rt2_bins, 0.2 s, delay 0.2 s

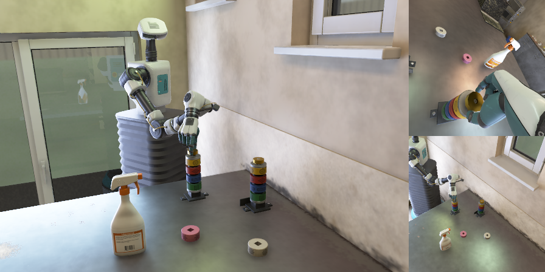R 563 -363 214, 0 0 -100, 41 -91 0, 28, tips 14 17 124, 15 76 125, 6 44 69, -10 40 61, -21 41 55. Base. Camera 1416 -1449 665, -57 78 -27, 81 58 -3

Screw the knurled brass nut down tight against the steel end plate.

0 128 129 128 127 128 211 170 128 128 128 128 129 128 128 128 130 128 128 129 128 128 129 128 128 128
